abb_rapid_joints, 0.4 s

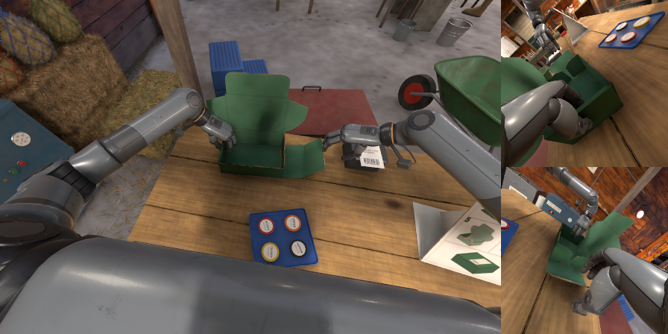R joints 19 65 -27 106 108 -54 -56, 525 -211 115, 7 26 -96, 28 92 27, 53, tips 17 12 124, 27 83 125, 6 80 125, -13 40 67. L joints 28 49 -34 96 88 -72 -60, 526 173 51, 0 -1 -100, 1 100 -1, 3, tips 17 -37 123, 24 -57 124, 6 -56 122, -14 -43 56. Torso joints 716. Base. Head 9 59. Camera 115 9 635, 51 8 -86, 15 -99 0
T_ROB_R: MoveAbsJ [19.4,65.3,-26.7,105.9,107.9,-54.3,-55.9], vmax, fine, tool0;
T_ROB_R: g_MoveTo 53.1;
T_ROB_R: Set_thumb [16.9,11.9,123.6];
T_ROB_R: Set_index [26.8,83.0,125.0];
T_ROB_R: Set_middle [5.6,80.0,124.8];
T_ROB_R: Set_ring [-13.1,40.2,67.1];
T_ROB_L: MoveAbsJ [28.1,48.6,-34.4,96.4,87.9,-71.8,-60.0], vmax, fine, tool0;
T_ROB_L: g_MoveTo 3.2;
T_ROB_L: Set_thumb [16.9,-36.7,122.9];
T_ROB_L: Set_index [24.4,-56.9,123.8];
T_ROB_L: Set_middle [5.6,-56.0,122.2];
T_ROB_L: Set_ring [-13.6,-43.1,56.1];
Set_torso [715.5];
Set_base [0.0,0.0,0.0];
Set_head [8.8,59.0];

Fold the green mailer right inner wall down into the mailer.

T_ROB_R: MoveAbsJ [17.4,65.2,-26.3,105.3,107.3,-51.7,-55.6], vmax, fine, tool0;
T_ROB_R: g_MoveTo 40.2;
T_ROB_R: Set_thumb [17.0,18.1,123.6];
T_ROB_R: Set_index [26.6,75.6,125.0];
T_ROB_R: Set_middle [5.6,71.9,124.8];
T_ROB_L: MoveAbsJ [28.1,48.3,-34.9,95.4,87.8,-71.9,-60.5], vmax, fine, tool0;
T_ROB_L: g_MoveTo 0.5;
T_ROB_L: Set_thumb [18.9,-64.8,109.8];
T_ROB_L: Set_index [23.5,-40.4,116.9];
T_ROB_L: Set_middle [5.6,-45.7,117.6];
T_ROB_L: Set_ring [-13.7,-43.0,56.2];
